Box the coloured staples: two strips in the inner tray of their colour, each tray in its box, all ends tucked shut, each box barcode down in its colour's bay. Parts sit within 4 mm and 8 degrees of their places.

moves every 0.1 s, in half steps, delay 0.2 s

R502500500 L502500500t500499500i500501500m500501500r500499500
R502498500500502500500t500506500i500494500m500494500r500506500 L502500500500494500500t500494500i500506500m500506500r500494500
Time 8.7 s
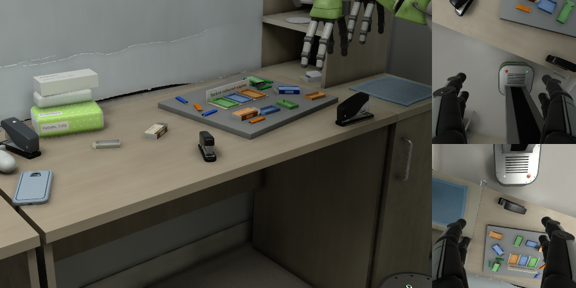C523 R601589669500600500447500415126t518426647i518574647m482574647r482426647e668554644 L563588604500600500553500585126t518574647i518426647m482426647r482574647e619553558

R502498500500506500500t500512500i500489500m500489500r500511500 L502498498500486500500t500488500i500512500m500512500r500488500
R500500498500510500500t500511500i500489500m500489500r500511500 L504498497500472500500t500489500i500511500m500511500r500489500
R500500500500516500500t500509499i500490499m500490499r500510499 L506498497500454500500t500491500i500511500m500511500r500489500
R502498500500522500500t500506500i500489500m500489500r500511500 L506500497500438500500t500494500i500511500m500511500r500489500
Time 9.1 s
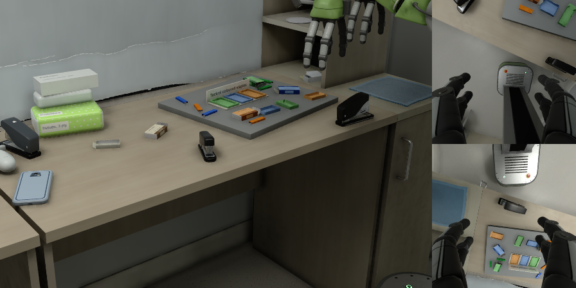C523 R601589669500600500444500417113t518436647i518565647m482565647r482435647e668554644 L563588604500600500547500588113t518564647i518436647m482436647r482564647e619553558

R502498500500528500500t500505500i500489500m500489500r500511500 L506500497500426500500t500495500i500511500m500511500r500489500
R502500498500530500500t500505500i500489500m500489500r500511500 L507500495500422500500t500495500i500504500m500504500r500496500
R502500498500530500500t500507500i500496500m500496500r500504500 L507498495500420500500t500493500i500504500m500504500r500496500
R502500500500530500500t500508500i500496500m500496500r500504500 L507498495500420500500t500497500i500501500m500501500r500499500
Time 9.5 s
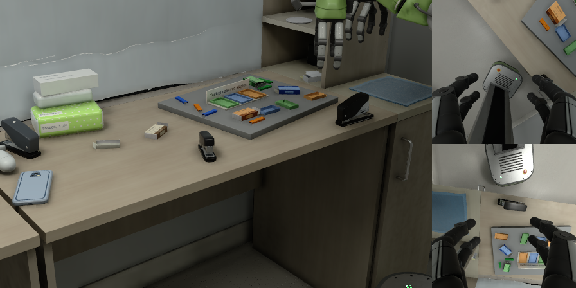C523 R601589670500600500431500428092t518444647i518551647m482551647r482449647e668554644 L564588603500600500501500600091t518556647i518449647m482449647r482551647e619554558

R502498500500530500500t500501500i500498500m500498500r500502500 L507500495500420500500t500495500i500515499m500515499r500485499
R500498500500526500500t500505500i500484499m500484499r500516499 L508500497500426500500t500501500i500502500m500502500r500498500
R500500498500524500500t500500499i500499500m500499500r500501500 L508500497500434500500t500499500i500503500m500503500r500497500
R502500500500518502500t500503500i500499500m500499500r500501500 L506500497498450500500t500498500i500495500m500495500r500505500
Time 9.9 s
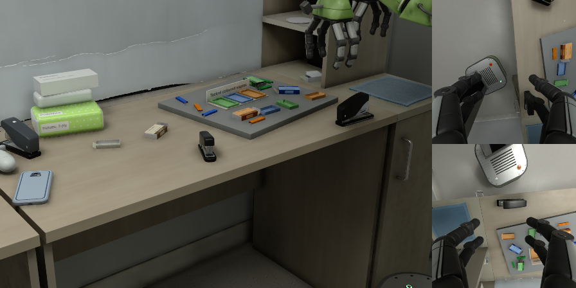C523 R601589670500600500416500445080t518450647i518546647m482546647r482454647e668554644 L565588602500600500446500584077t518550647i518456647m482456647r482544647e621554557

R502500500500512502500t500502500i500506500m500506500r500494500 L504500497498466500500
R502498500500506500500 L502500498500482500500
L502500498500492500500
hold
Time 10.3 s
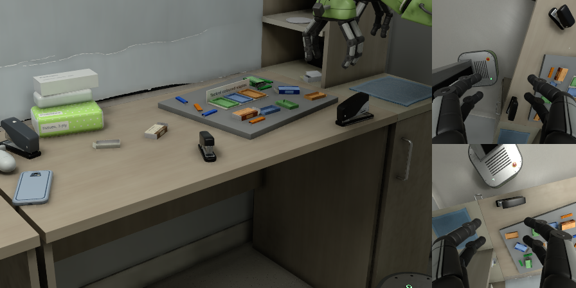C523 R601589670500600500411500455074t518454647i518544647m482544647r482456647e668555644 L566588602500600500421500562079t518548647i518453647m482453647r482547647e621554556

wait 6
L502498500
hold
hold
hold
B503501499
B511505495
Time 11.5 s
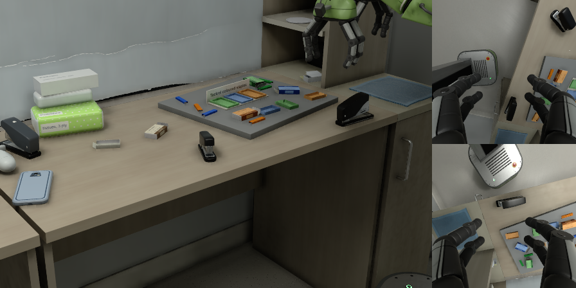C523 R601589670500600500410500455075t518454647i518545647m482545647r482455647e668554644 L566588602500600500420500560080t518548647i518452647m482452647r482548647e622554556

R500500498 B522510491
B534515486
B543519483
B551522480
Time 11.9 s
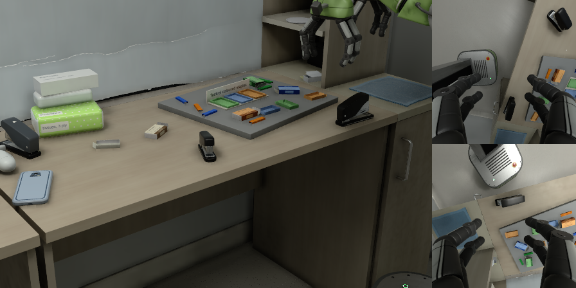C523 R599588671499600500410499457075t518454647i518545647m482545647r482455647e664554645 L563587604499600500421499561080t518548647i518452647m482452647r482548647e616554557

B556524478
B558525476
B558525476
B556524477
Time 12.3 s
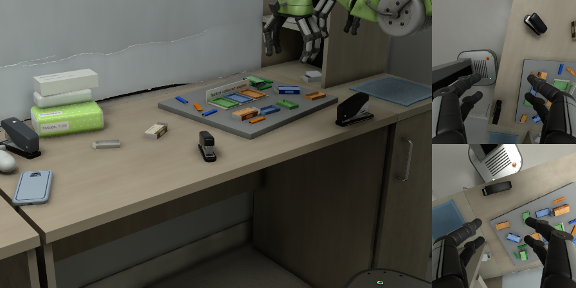C523 R580589678500600500408500462075t518454647i518545647m482545647r482455647e645554648 L540588613500600500425500566080t518548647i518452647m482452647r482548647e592554564

B551522479
B545519481
B536515485
B526511489
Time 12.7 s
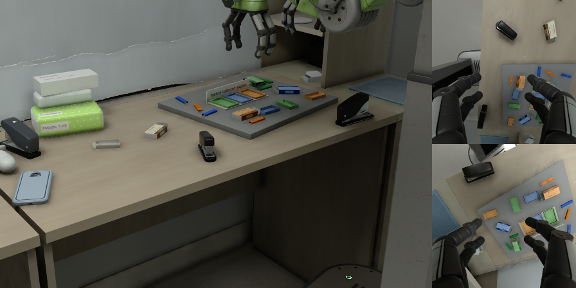C523 R560589687500600500405500468075t518454647i518545647m482545647r482455647e624554653 L516588625500600500429500571080t518548647i518452647m482452647r482548647e565553572

B515507494
hold
hold
hold
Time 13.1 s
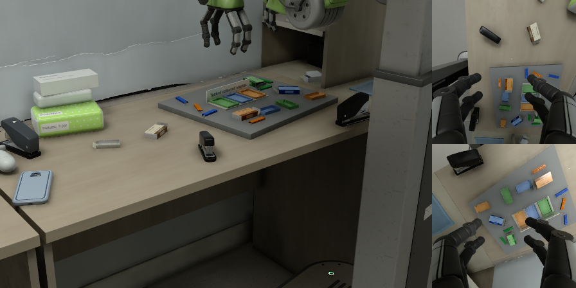C523 R550589693500600500404500472075t518454647i518545647m482545647r482455647e613554656 L504589633500600499432501573080t518548647i518452647m482452647r482548647e552553578

hold
hold
hold
hold
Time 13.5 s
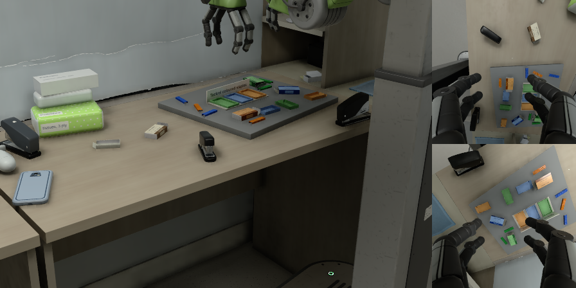C523 R552589692500600500404500472075t518454647i518545647m482545647r482455647e613554657 L506588632500600500432500573080t518548647i518452647m482452647r482548647e552553578

hold
hold
R493502495t500502500i500498500m500498500r500502500 L490502501t500498500i500502500m500502500r500498500
R479510493t500508500i500492500m500492500r500508500 L470508504t500492500i500508500m500508500r500492500
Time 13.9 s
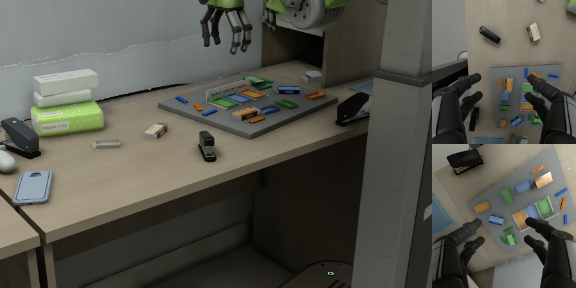C523 R551589693500600500404500472075t518454647i518545647m482545647r482455647e613554657 L505588632500600500432500573080t518548647i518452647m482452647r482548647e551554578

R458520488t500512500i500488500m500488500r500512500 L445518508t500488500i500512500m500512500r500488500
R439526483t500512500i500488500m500488500r500512500 L423528510t500490500i500512500m500512500r500488500
R424532477t500512500i500488500m500488500r500512500e450520518 L410532507t500490500i500511500m500511500r500489500e475516524
R413538475t500512500i500488500m500488500r500512500e444514517 L405534502t500492498i500512498m500512498r500488498
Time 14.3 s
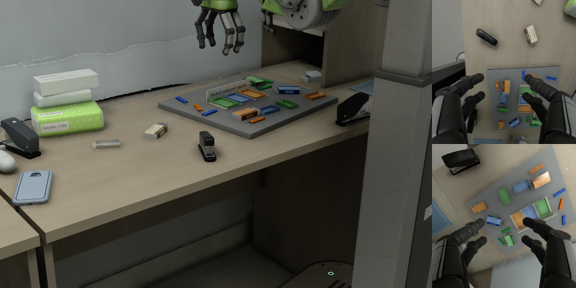C523 R546591691500600500404500472061t518462647i518538647m482538647r482462647e610556658 L499590633500600499432500573065t518540647i518459647m482459647r482541647e548555582

R411540473t500512500i500488500m500488500r500512500 L412532495t500498500i500501500m500501500r500499500
R415538472t500502500i500498500m500498500r500502500e439514511 L426530489t500495499i500505499m500505499r500495499e474510516
R417534474t500509497i500487496m500487496r500513496 L439528483t500500501i500499501m500499501r500501501
R423534473t500503500i500498500m500498500r500502500 L446528480
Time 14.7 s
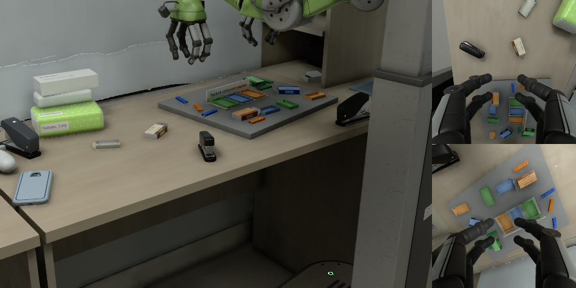C523 R529599686501600500404501472030t518478647i518524647m482524647r482476647e597560662 L480598634501600499432501573043t518530646i518471646m482471646r482529646e538557590

R428532476t500503501i500497501m500497501r500503501 L455526481
R430530478t500505499i500492498m500492498r500508498 L461522484
R432528480t500517493i500474489m500474489r500526489 L474514488
R434530480t500499501i500501501m500501501r500499501 L487508492
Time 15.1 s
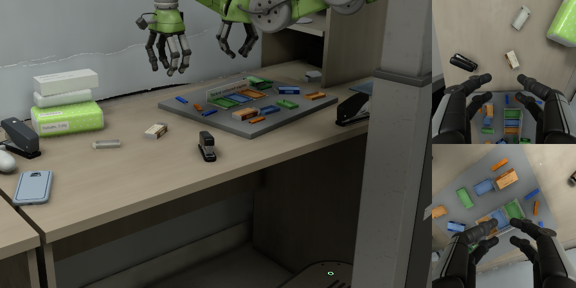C523 R512607681501600500404501472020t518482646i518518646m482518646r482482646e584562663 L468604630501600499432501573044t518530647i518471647m482471647r482529647e532558592

R434530480t500493503 L495502495
R437528481501502504500
R443524482
R451522485
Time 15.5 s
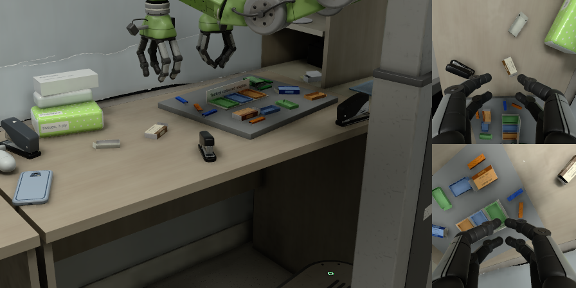C523 R497613677501600500404501472010t518486646i518512645m482513645r482487645e572563664 L463606628500600500432500573044t518530647i518471647m482471647r482529647e530559593

R466516489
R481508495
R494502499 Le496522501
R498500500 Le496522501
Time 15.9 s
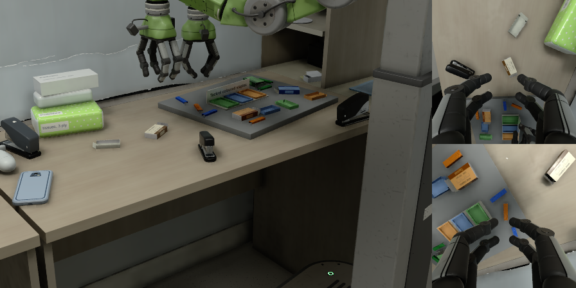C523 R486618673501600500404501472018t518483647i518517647m482517647r482483647e562561663 L463606628500600500432500573044t518530647i518471647m482471647r482529647e530559592

hold
hold
hold
hold
